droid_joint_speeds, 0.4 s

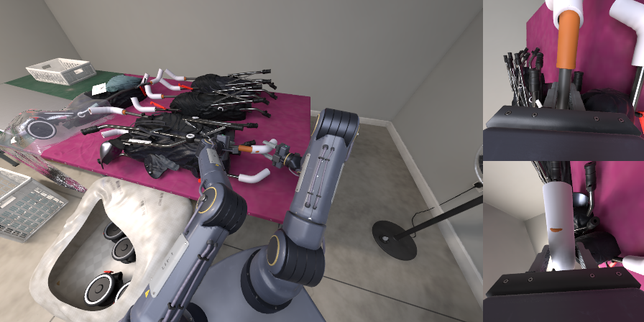R joints 37 38 -20 106 106 78 -53, 510 -431 945, 94 33 -9, -17 23 -96, 51. L joints -64 87 -66 63 -68 -44 19, 599 -291 949, 45 -69 -57, -42 40 -81, 19. Torso joints 494. Camera 40 -41 1507, 59 -32 -74, -48 -88 0

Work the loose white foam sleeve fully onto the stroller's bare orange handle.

[-0.01, 0.01, 0.01, 0.00, 0.02, -0.01, -0.01, 0.55, 0.00, 0.00, 0.00, 0.00, 0.00, 0.00, 0.00, 0.91, 0.000]
